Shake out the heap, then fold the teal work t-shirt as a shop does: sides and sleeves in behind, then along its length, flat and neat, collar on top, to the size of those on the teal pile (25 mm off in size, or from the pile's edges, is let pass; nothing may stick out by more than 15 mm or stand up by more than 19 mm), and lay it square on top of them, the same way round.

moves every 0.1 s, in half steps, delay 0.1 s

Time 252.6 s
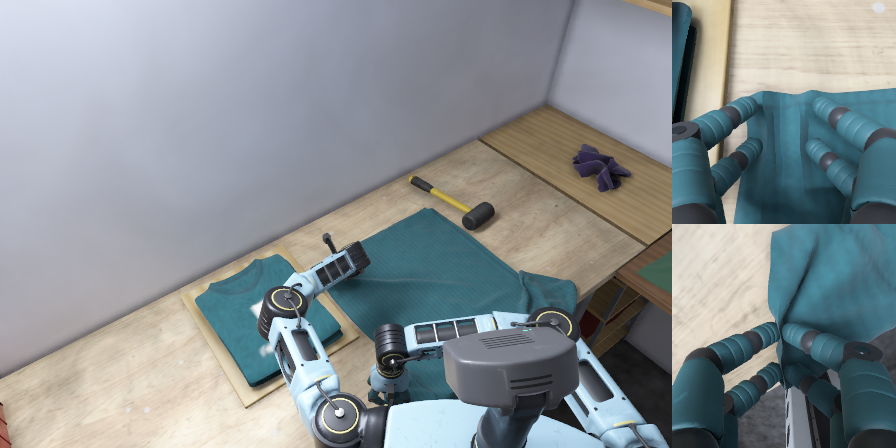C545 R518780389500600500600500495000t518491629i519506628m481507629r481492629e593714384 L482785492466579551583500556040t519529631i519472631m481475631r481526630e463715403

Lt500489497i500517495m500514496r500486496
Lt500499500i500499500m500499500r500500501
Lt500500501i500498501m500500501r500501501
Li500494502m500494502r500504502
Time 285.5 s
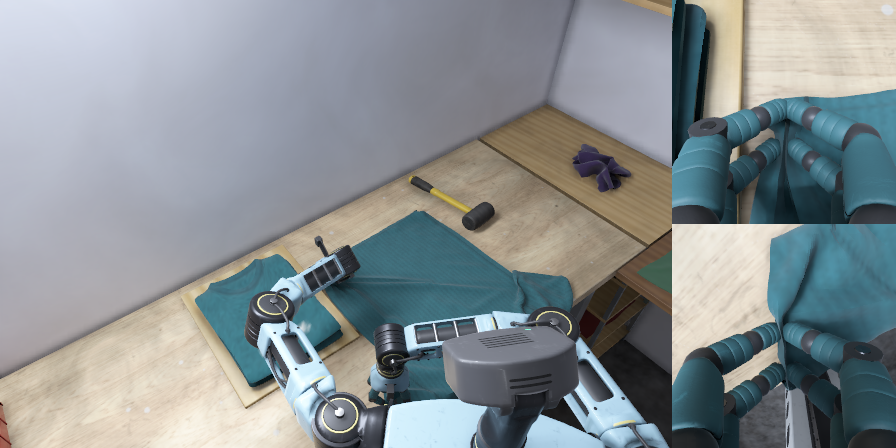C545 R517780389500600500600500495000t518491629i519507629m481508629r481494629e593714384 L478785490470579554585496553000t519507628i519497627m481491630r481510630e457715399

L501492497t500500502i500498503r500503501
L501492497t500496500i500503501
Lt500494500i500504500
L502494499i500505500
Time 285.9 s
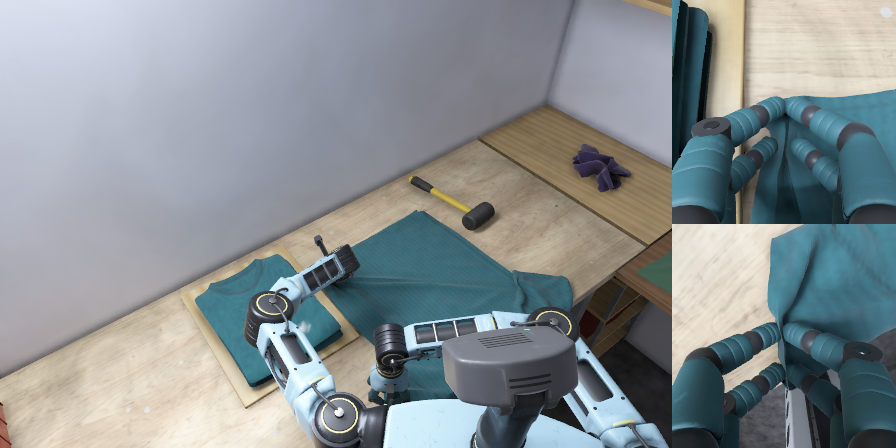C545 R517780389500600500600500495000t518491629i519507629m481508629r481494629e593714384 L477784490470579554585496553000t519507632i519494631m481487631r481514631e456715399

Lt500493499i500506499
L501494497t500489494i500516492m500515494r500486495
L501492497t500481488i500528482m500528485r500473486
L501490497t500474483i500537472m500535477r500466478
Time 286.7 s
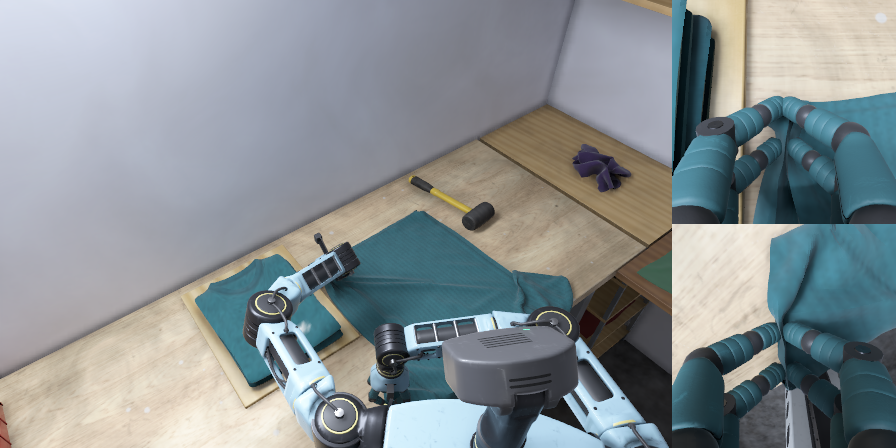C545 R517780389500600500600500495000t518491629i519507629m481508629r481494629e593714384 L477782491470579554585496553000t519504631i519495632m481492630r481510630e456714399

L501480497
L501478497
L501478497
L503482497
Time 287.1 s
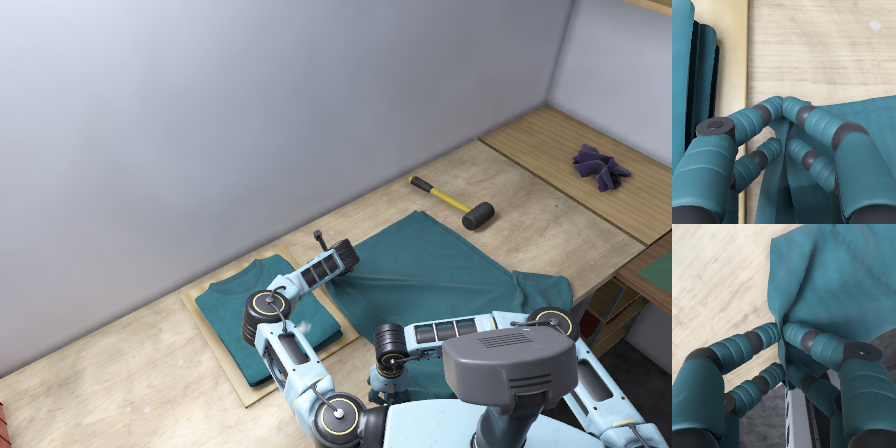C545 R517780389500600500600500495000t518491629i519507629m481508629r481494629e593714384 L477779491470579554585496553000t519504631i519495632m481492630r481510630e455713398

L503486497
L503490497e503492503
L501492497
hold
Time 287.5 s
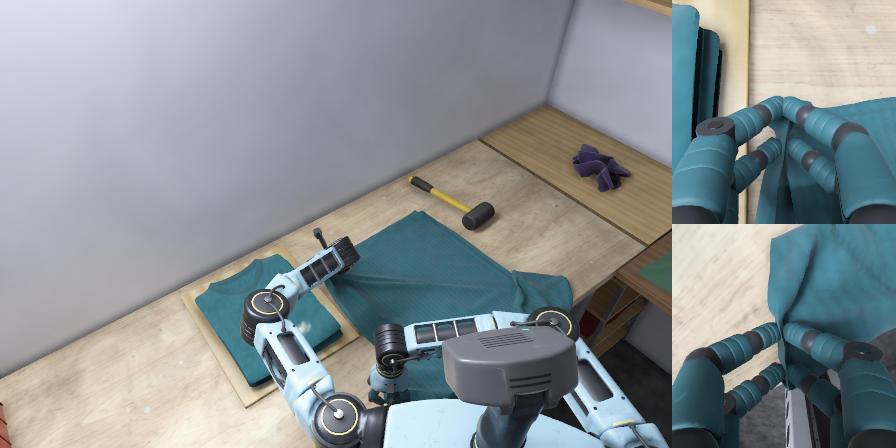C545 R517780389500600500600500495000t518491629i519507629m481508629r481494629e593714384 L477777490470579554585496553000t519504631i519495632m481492630r481510630e455712398

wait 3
R500498496
R497498495 L497498495
R493498494 L494496492
R490500493 L491494489
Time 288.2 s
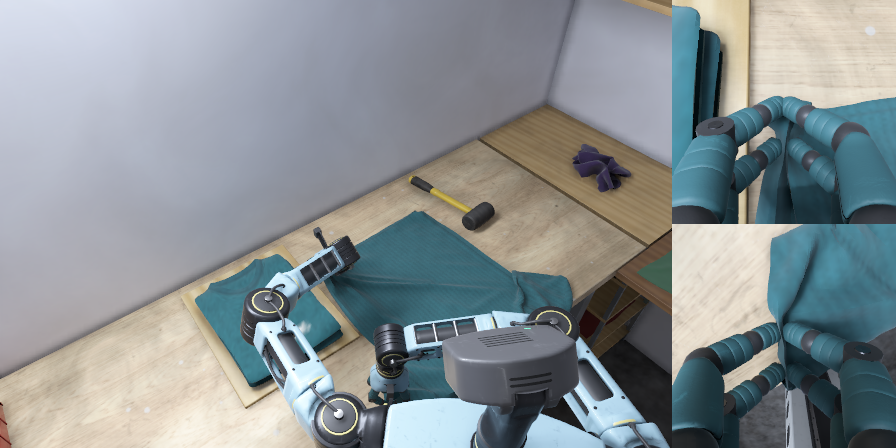C545 R517780389500600500600500495000t518491629i519507629m481508629r481494629e593714384 L477777490470579554585496553000t519504631i519495632m481492630r481510630e455711398

R487500491 L489492490
R487500491 L486492489
R487498491 L488494488
R489498490 L488494488
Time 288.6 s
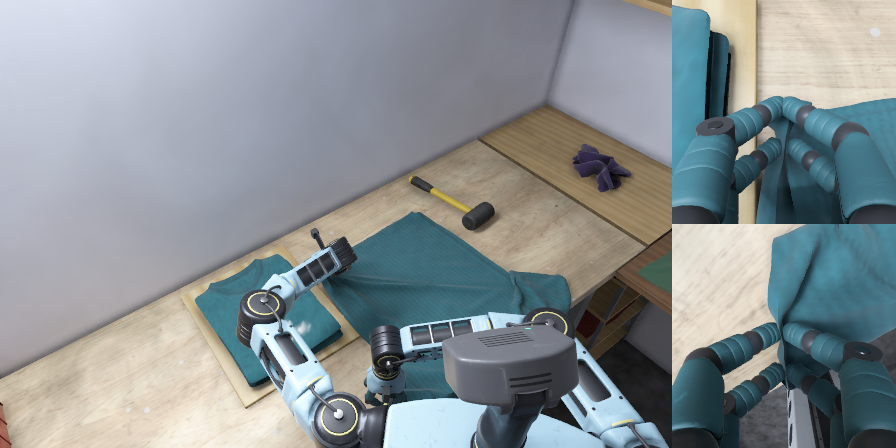C545 R515780388500600500600500495000t518491629i519507629m481508629r481494629e591714383 L475776489470579554585496553000t519504631i519495632m481492630r481510630e453711397

R491498491 L491494489
R493498494 L494494492
hold
hold
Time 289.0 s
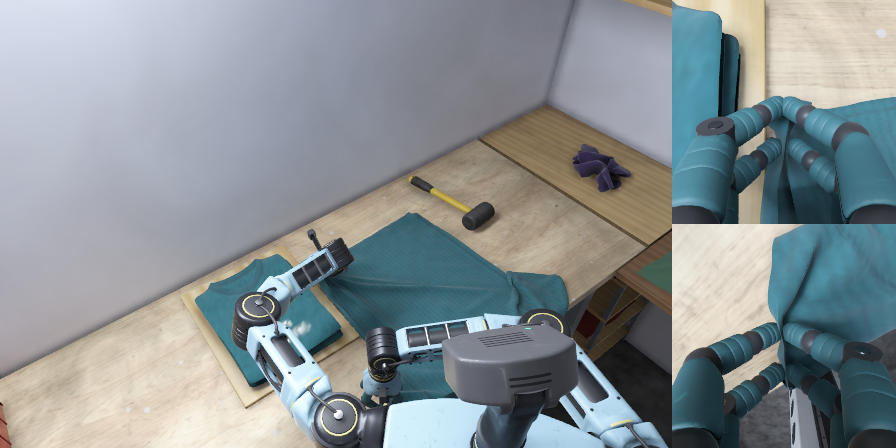C545 R513780387500600500600500495000t518491629i519507629m481508629r481494629e589714383 L474776488470579554585496553000t519504631i519495632m481492630r481510630e451710395

R501500497
hold
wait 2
B498502500
B496504500
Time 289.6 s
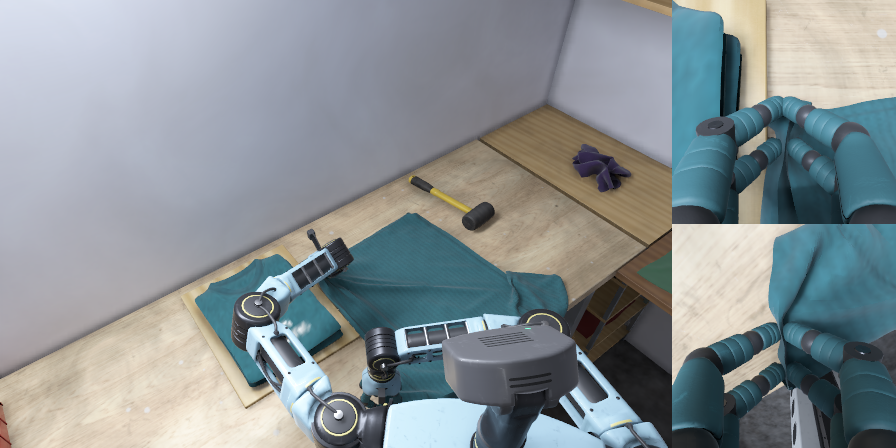C545 R513780387500600500600500495000t518491629i519507629m481508629r481494629e589714383 L473776488470579554585496553000t519504631i519495632m481492630r481510630e451710395

B495505500
B494505500
B495505500
B496504500
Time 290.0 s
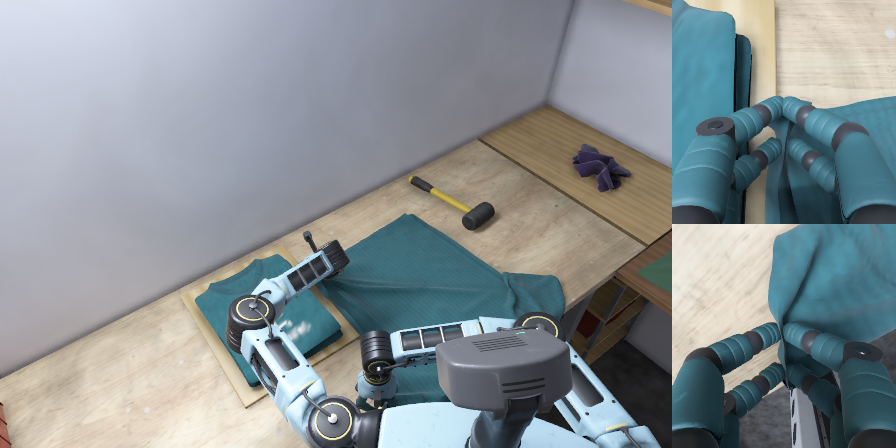C545 R510780385500600500600500495000t518491629i519507629m481508629r481494629e586714381 L471776486470579554585496553000t519504631i519495632m481492630r481510630e449710394

hold
hold
B500501500
B499502500
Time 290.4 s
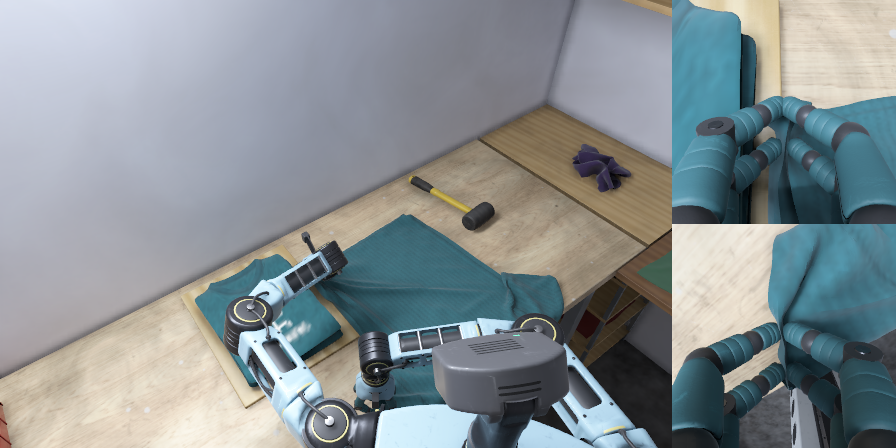C545 R509780385500600500600500495000t518491629i519507629m481508629r481494629e585714380 L470776485470579554585496553000t519504631i519495632m481492630r481510630e448710393

B498502500
B497502500
B496503500
B496504500
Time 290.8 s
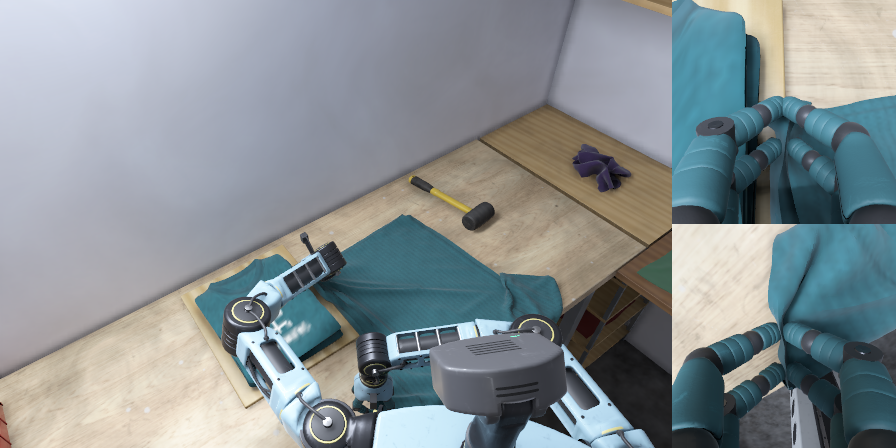C545 R508780384500600500600500495000t518491629i519507629m481508629r481494629e584714380 L469776485470579554585496553000t519504631i519495632m481492630r481510630e446710392

B496504500
B496504500
B497503500
B497503500
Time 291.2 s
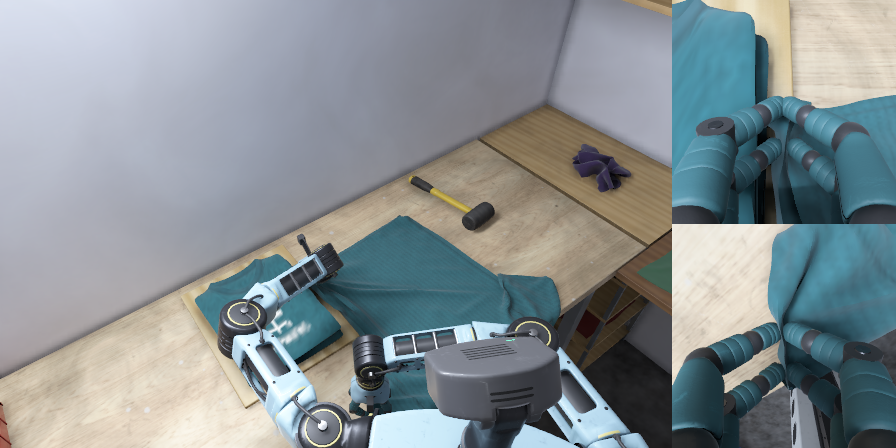C545 R506780383500600500600500495000t518491629i519507629m481508629r481494629e582714378 L467776483470579554585496553000t519504631i519495632m481492630r481510630e445710391

B497503500
L501498497 B497503500
B498502500
B498502500
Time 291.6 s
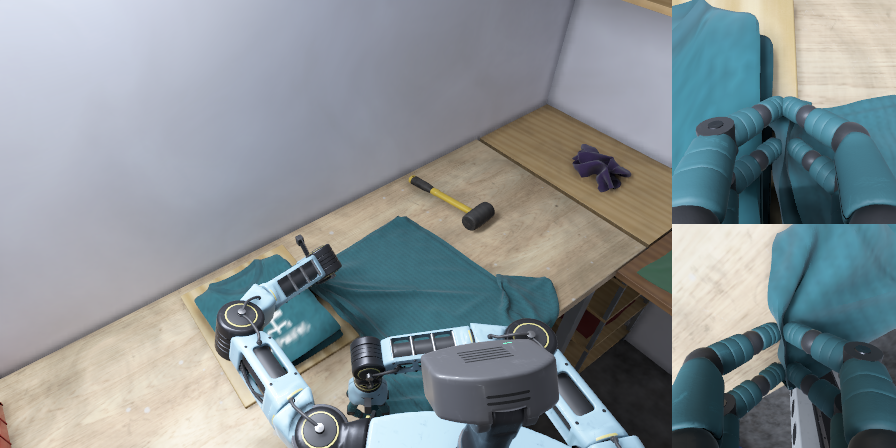C545 R505780382500600500600500495000t518491629i519507629m481508629r481494629e581714377 L466775482470579554585496553000t519504631i519495632m481492630r481510630e443710390

hold
hold
hold
L501498497
hold
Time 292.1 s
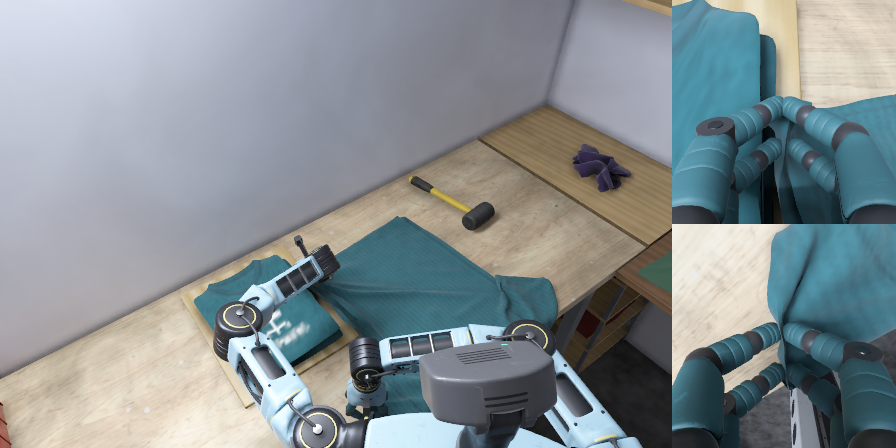C545 R505780382500600500600500495000t518491629i519507629m481508629r481494629e580714377 L465775482470579554585496553000t519504631i519495632m481492630r481510630e443710390

hold
hold
hold
hold
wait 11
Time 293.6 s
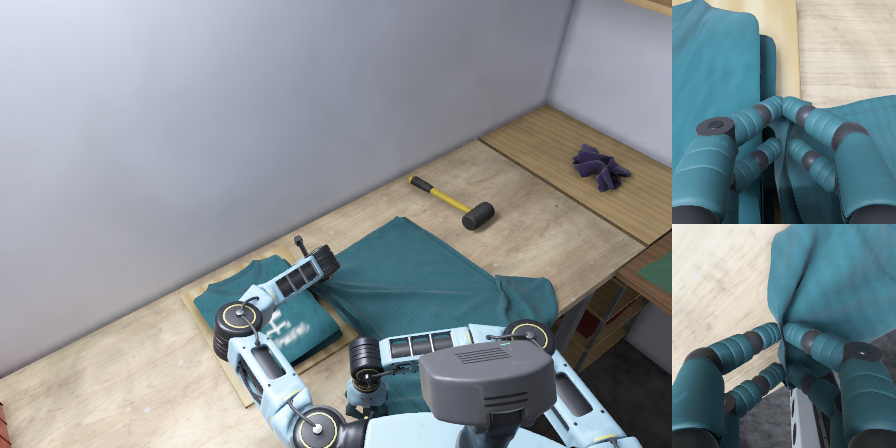C545 R505780382500600500600500495000t518491629i519507629m481508629r481494629e580714377 L465775482470579554585496553000t519504631i519495632m481492630r481510630e443710390

hold
R501496497
R502494499500498500500 L502496499
R504490498 L504494498
R504486500497496499500 L504490500
R506480499497494499500 L504488500
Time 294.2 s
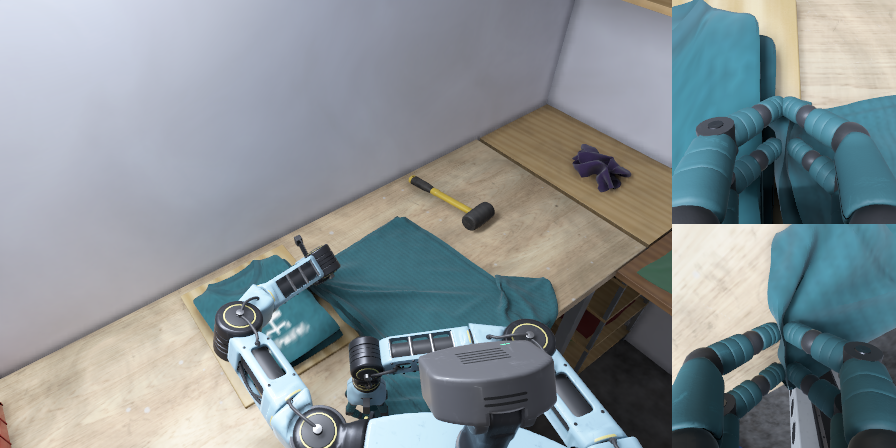C545 R505779382500600500600500496000t518491629i519507629m481508629r481494629e580714377 L465775482470579554585496553000t519504631i519495632m481492630r481510630e443710390

R507474501497492497500 L505486502499498503500
R510468502497492497500 L505484502
R513462505494490496500 L508482503
R519458507494488496500 L509480505
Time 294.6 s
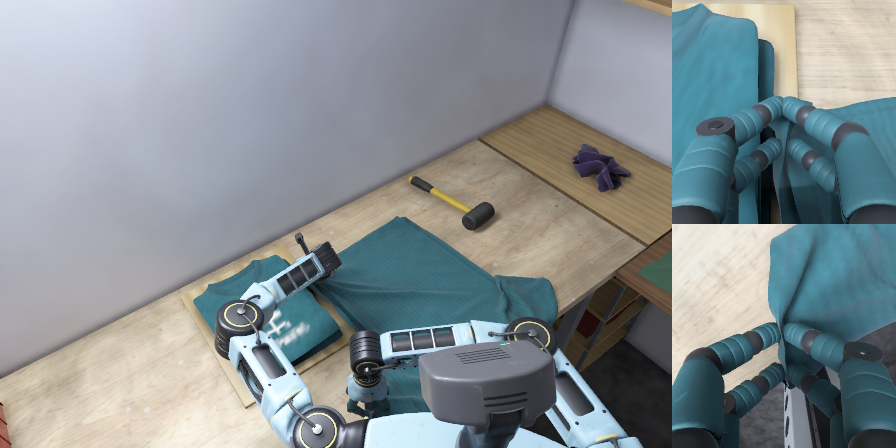C545 R506775382501600498600499500000t518491629i519507629m481508630r481494629e581712377 L466773483469579553584497554000t519504631i519495632m481492630r481510630e444710391

R521456508492486497500 L511480506499498503500
R525456511492486497500 L511480506
R526458512491486495500 L514480507499498503500
R529460515493484494500 L514480507499498503500
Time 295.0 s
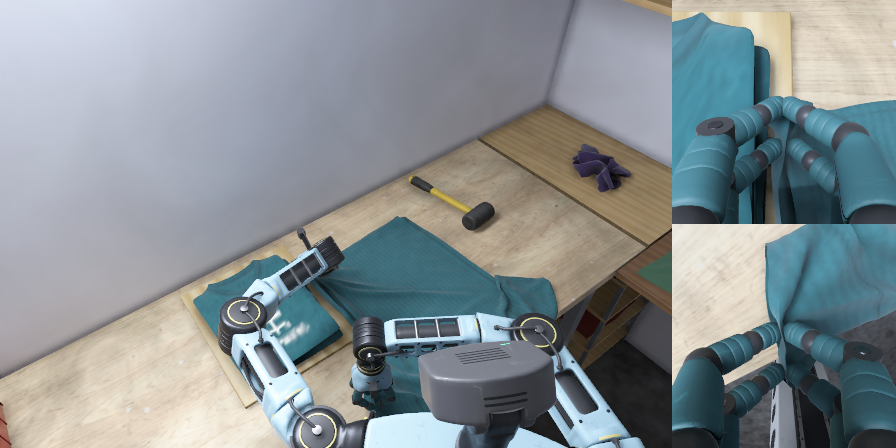C545 R509768384503600494600498507000t518491629i519507629m481508630r481494629e583710378 L467771484468579553584498554000t519504631i519495632m481492630r481510630e445709392

R529462515491484495500 L515482509
R531466519491484495500 L515484509499498503500
R533470518491482495500 L518486510
R536474521492480497500 L516488510
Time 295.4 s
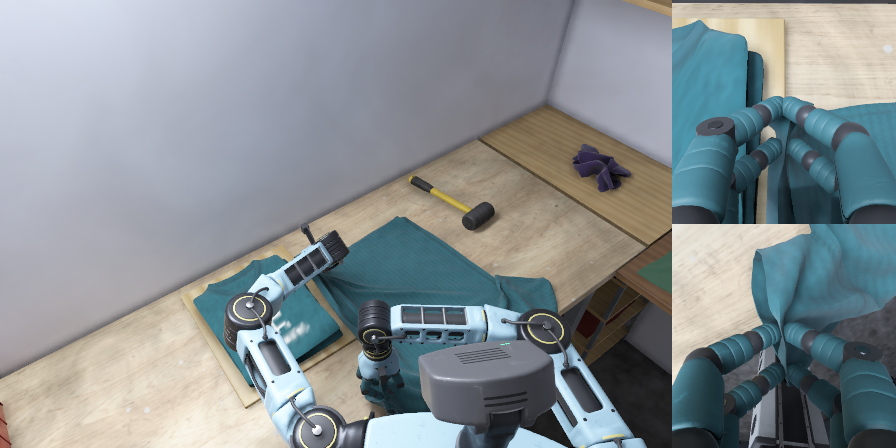C545 R513762387506599490599495516000t518491629i519507629m481508630r481494629e585708378 L469768486467579552584499555000t519504631i519495632m481492630r481510630e448708394

R541476523493478499500 L518488511
R547478527491478500500 L518488511
R552478531491478500500 L523488512503500501500
R555480534491478500500 L524490513
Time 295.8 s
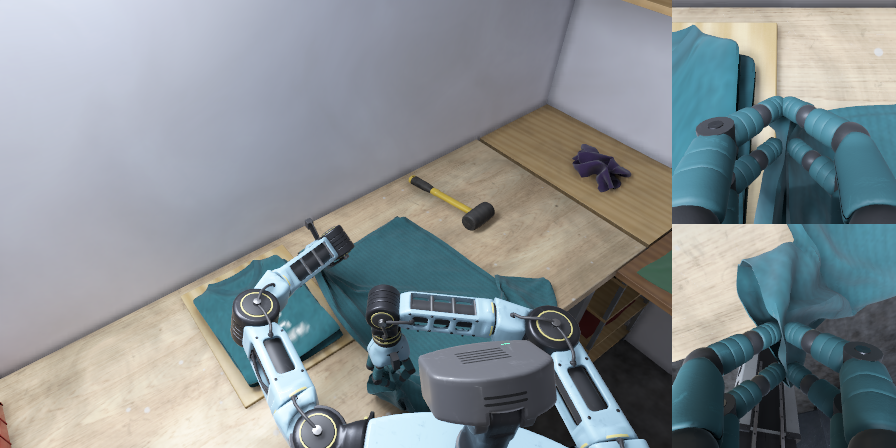C545 R520758391509599486596496528000t519491629i519507629m481508630r481494629e589706379 L472766488466579551583500555000t519504631i519495632m481492630r481510630e451708395

R558480535491476500500e532488503 L526490512
R558484535491476500500e531480501 L524490513
R561484536493476499500e527476501 L524492513
R558488535493476499500 L524494513
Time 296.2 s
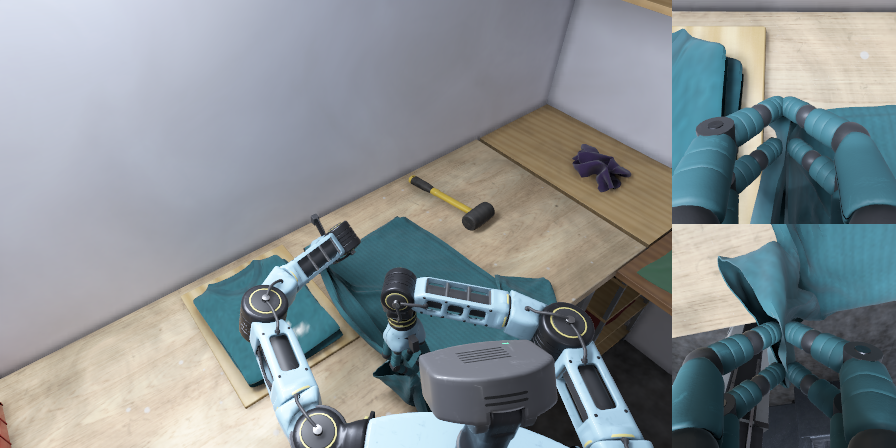C545 R529755397511598482591498541000t519491629i519507629m481508630r481494629e595705380 L476765491466578552583500555000t519504631i519495632m481492630r481510630e455708397

R555490534491476500500e522486499 L524494513501500502500
R553494533492478502500e523486498 L523496512
R552496531494478505500e526486499 L520498511503500501500
R551502529495478509500 L519500509
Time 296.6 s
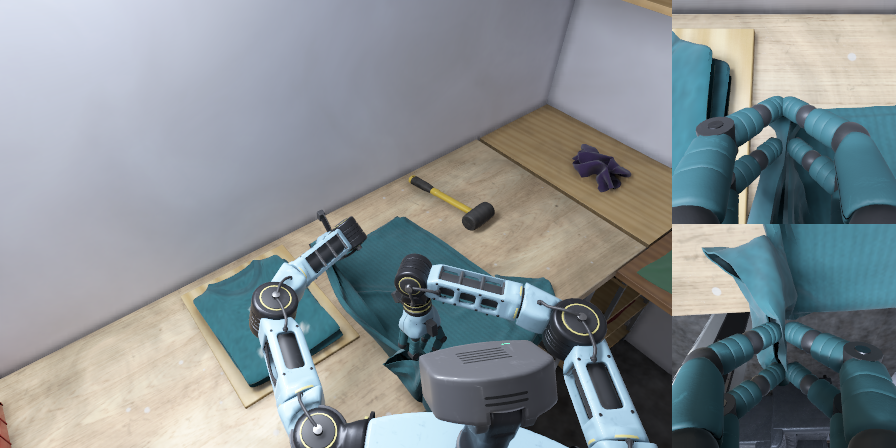C545 R538753403513597479585500553000t519491629i519507629m481508630r481494629e599702379 L479764493465578552583500555000t519504631i519495632m481492630r481510630e460708399

R548504528496478511500 L519500509503500501500
R548508528497480512500 L519502509
R546512529497480512500 L519506509
R546516529497480512500 L519508509
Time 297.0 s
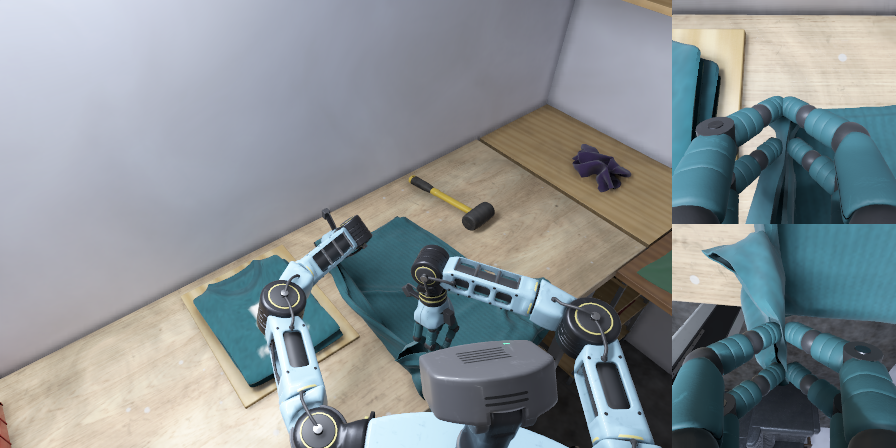C545 R546754408510597478578506563000t519491629i519507629m481508630r481494629e605701379 L483765495465577553583500556000t519504631i519495632m481492630r481510630e464709401

R546518527497478512500 L519508509
R545520526497480512500 L517508508
R542522525497480512500 L517510508503500501500
R539524524497480512500 L516512506
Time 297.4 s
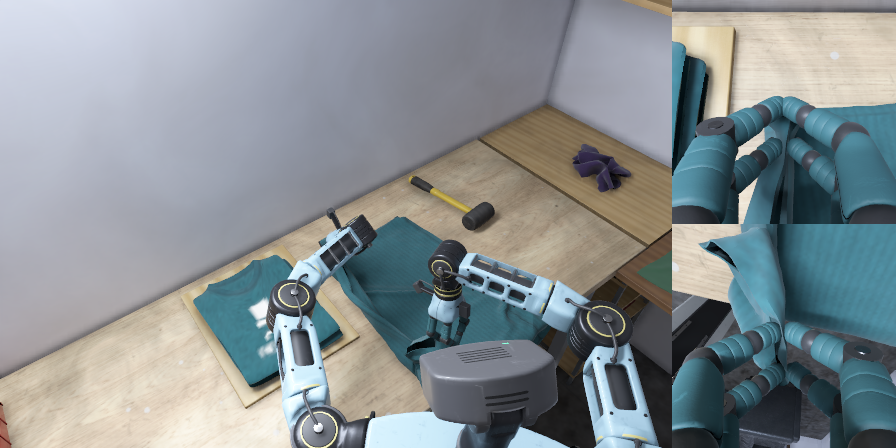C545 R554757413506597477569513572000t519491629i519507629m481508630r481494629e611704379 L485766498465577553583500556000t519504631i519495632m481492630r481510630e468710402

R537524523498480514500 L518512505
R536524521498480514500 L516512506
R533524520500482513500 L516512506501500502500
R533526518500484513500 L515514504
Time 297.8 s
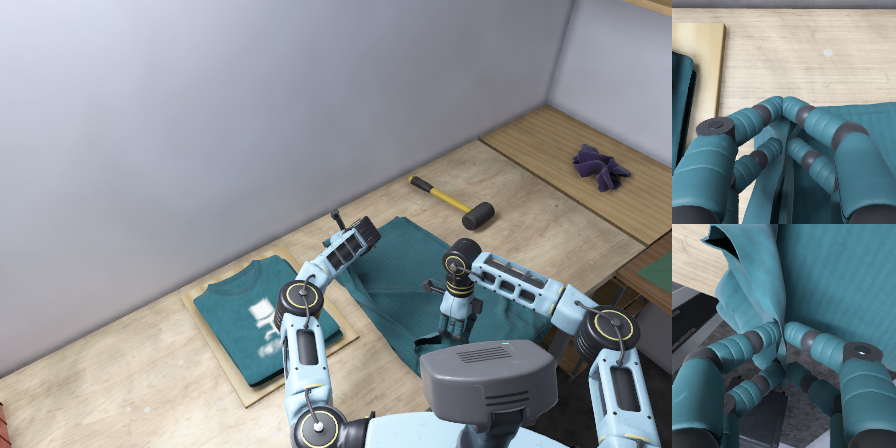C545 R560761417501597475559519579000t519491629i519507629m481508630r481494629e615707378 L488769499465577553583500556000t519504631i519495632m481492630r481510630e472712403

R529530515500486515500 L515514504
R526532514502486514500 L512516503503500501500
R525534515502486514500 L514516502
R523534512501488513500 L512516501503500501500
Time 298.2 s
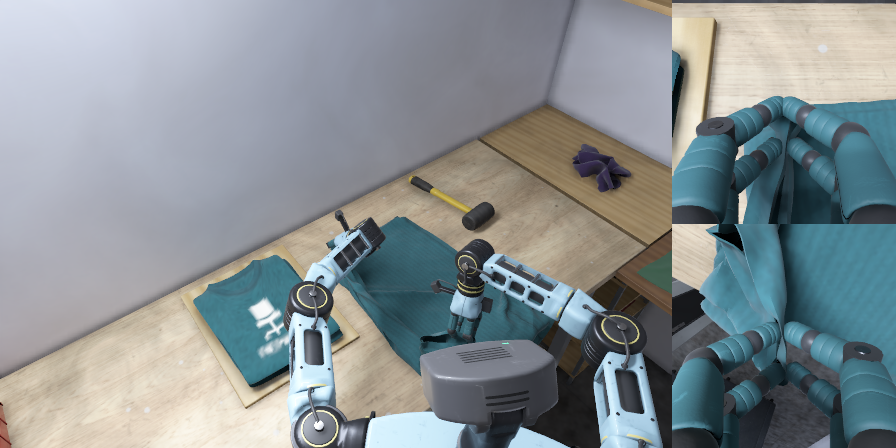C545 R564766421495597475550524583000t519491629i519507629m481508630r481494629e619711377 L490772501464576553583500556000t519504631i519495632m481492630r481510630e476714403

R518534511501490511500 L512516501
R517530508502490508500 L509514500
R514526507502492508500 L508512498
R511520504502494508500 L505510497
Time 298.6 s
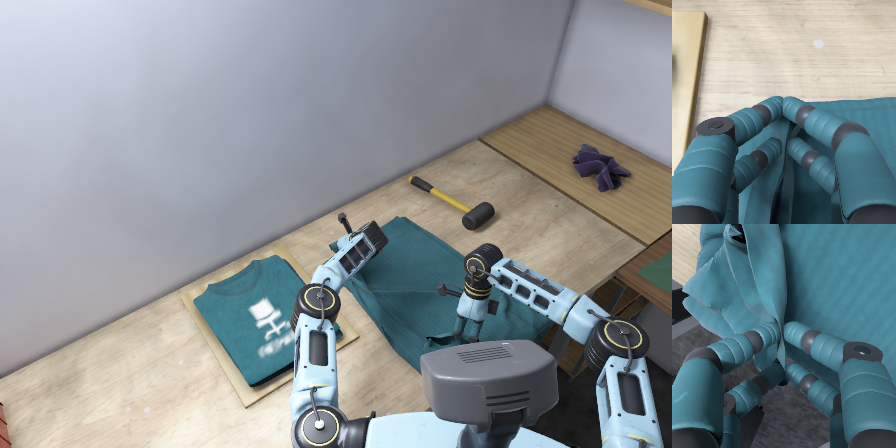C545 R568772423490596475542526587000t519491629i519507629m481508630r481494629e621714377 L492775502464576554583500556000t519504631i519495632m481492630r481510630e480716404

R507516501501494506500 L503508497
R504512500 L503504497
L503502497
R502504499
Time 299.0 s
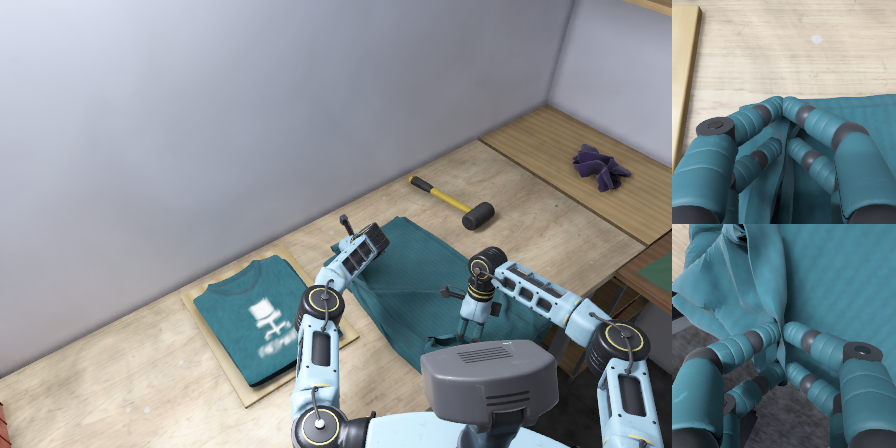C545 R569775424488596475538528588000t519491629i519507629m481508630r481494629e622716376 L493776502464576554583500556000t519504631i519495632m481492630r481510630e481717404

hold
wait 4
R500498496
L499498494
hold
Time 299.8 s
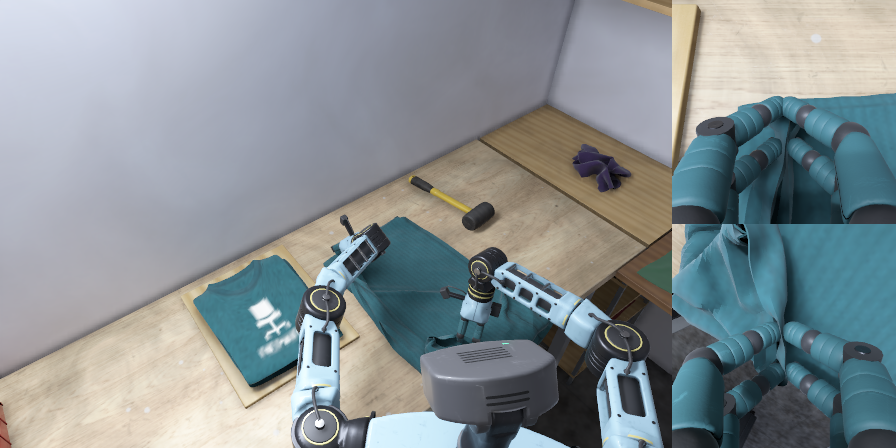C545 R569776424488596475538527588000t519491629i519507629m481508630r481494629e621716376 L493777502464576554583500556000t519504631i519495632m481492630r481510630e482717404

hold
L499496494
hold
hold
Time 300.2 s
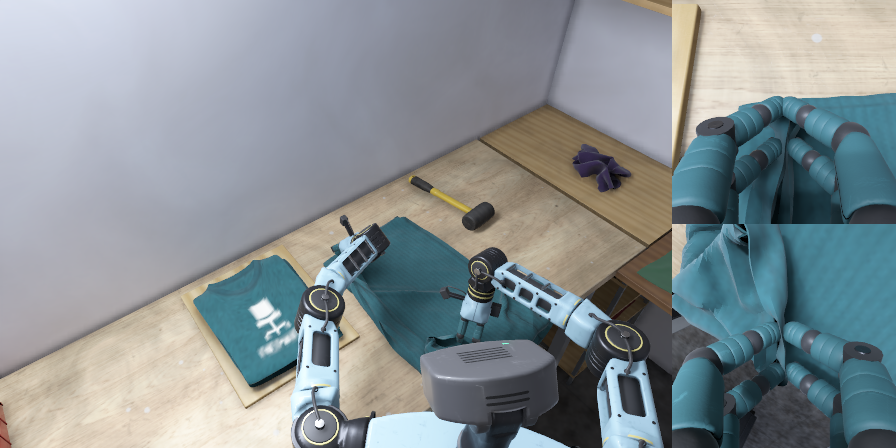C545 R569775424488596475538527588000t519491629i519507629m481508630r481494629e622716376 L493777502464576554583500556000t519504631i519495632m481492630r481510630e481717404

hold
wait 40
R500500500 L500498496
R501500502499502503500
R504502505498504501500 L500500496
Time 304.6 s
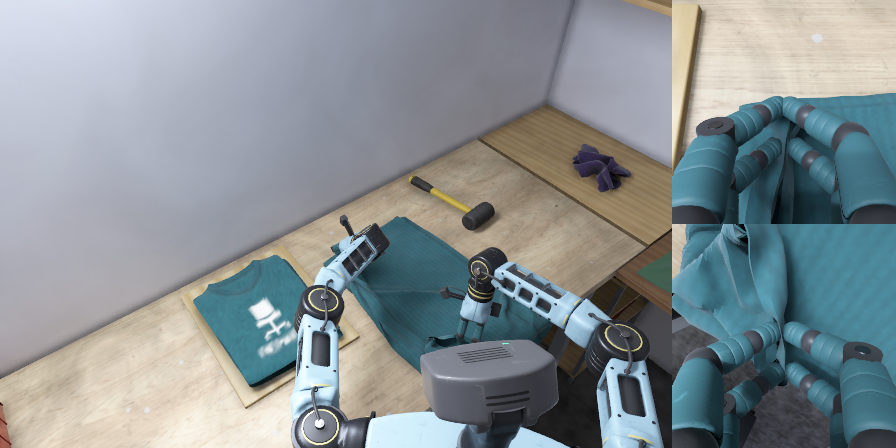C545 R569776424488596475538527588000t519491629i519507629m481508630r481494629e621716376 L493777502464576554583500556000t519504631i519495632m481492630r481510630e481717404

R506504508498506501500 L501502497
R507506510499506498500 L501504497
R508508512499508498500 L501504497
R508508512499508498500 L500504496
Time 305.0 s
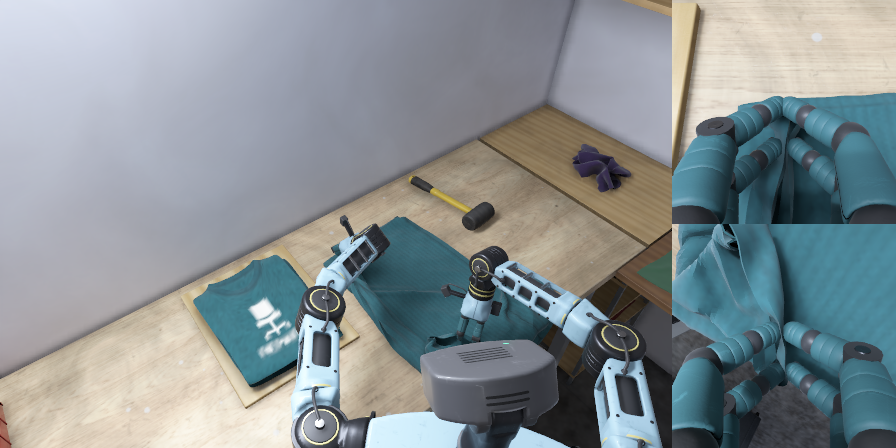C545 R570776426487596475541529587000t519491629i519507629m481508630r481494629e620717377 L493777502464576554583500556000t519504631i519495632m481492630r481510630e482718403

R508506512500508500500 L500504496
R508506512498508501500 L500504496
R508506514498508501500 L501504497501500502500
R508508514497510499500 L501504497
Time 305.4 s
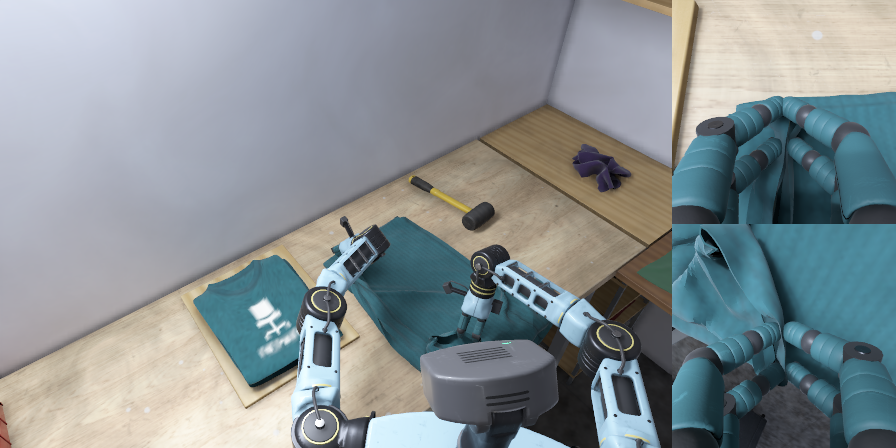C545 R571778429486596474545530584000t519491629i519507629m481508630r481494629e618717377 L493778502464576554583500556000t519504631i519495632m481492630r481510630e482718403

R508506512499510498500 L499504498
R508506512499508498500 L500504496
R508506512500508500500 L500502496
R508506512500508500500 L500502496
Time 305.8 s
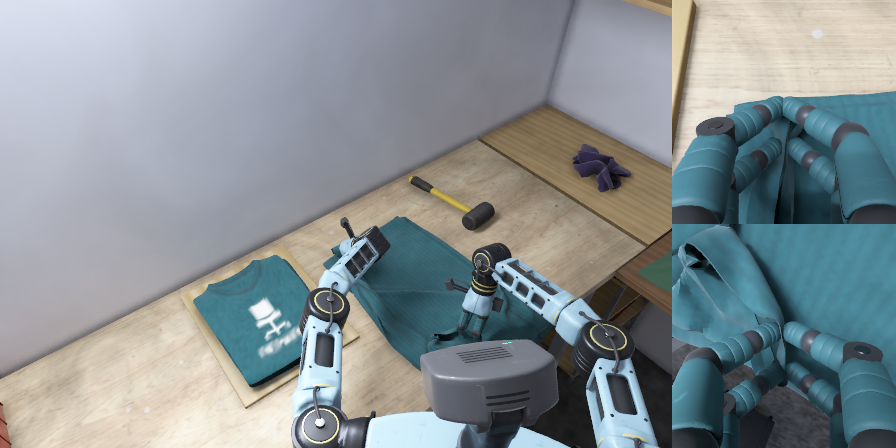C545 R572779431485595474550530581000t519491629i519507629m481508630r481494629e616718378 L493780502463575554583500556000t519504631i519495632m481492630r481510630e484719403

R507506510500508500500 L500502496
R506506508499506498500 L500502496
R504504505
hold
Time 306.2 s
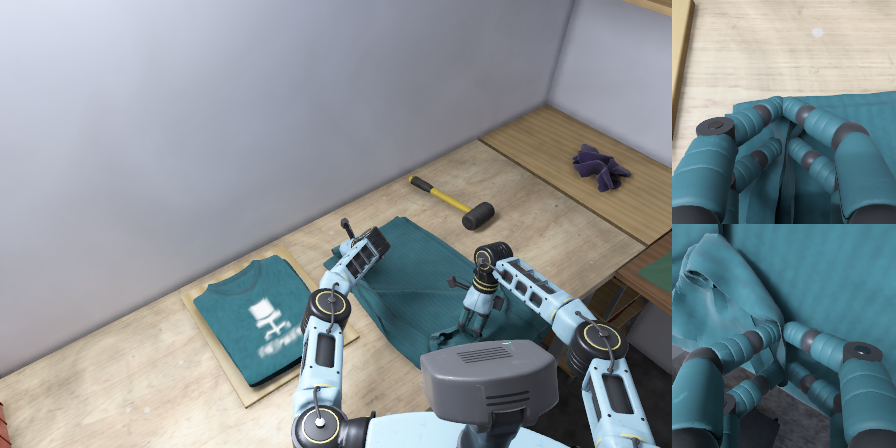C545 R573780434484595474553531579000t519491629i519507629m481508630r481494629e613719378 L493780503463575554583500556000t519504631i519495632m481492630r481510630e484720403

R502500499500502500500
hold
hold
hold
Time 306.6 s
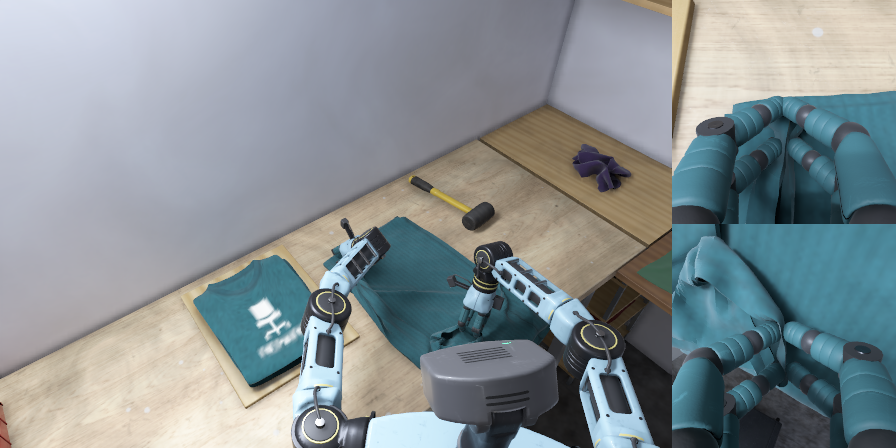C545 R573781434484595474554531578000t519491629i519507629m481508630r481494629e612719378 L493780503463575554583500556000t519504631i519495632m481492630r481510630e485720403

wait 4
L500498496
R500502496 L500500496
R502504495 L500502496
R503508497 L502506495
R503512497 L502508495
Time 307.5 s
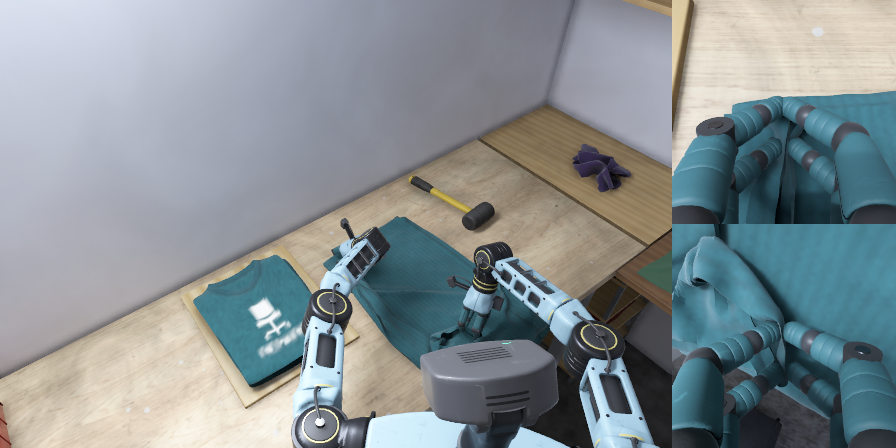C545 R573781434484595474554531578000t519491629i519507629m481508630r481494629e612719378 L493781503463575554583500556000t519504631i519495632m481492630r481510630e485720403

R504514498t500518491i500473482r500527482 L505508496t500478486i500533476m500529481r500470482
R504512498t500517491i500474483m500472482r500526483 L503506497r500471482
Rt500515493i500478486m500475485r500523486 L503502497t500477486i500534475m500530480r500469481
R504502498t500511495i500483490m500480489r500518490 L503500497t500484491i500526483m500523487r500476487
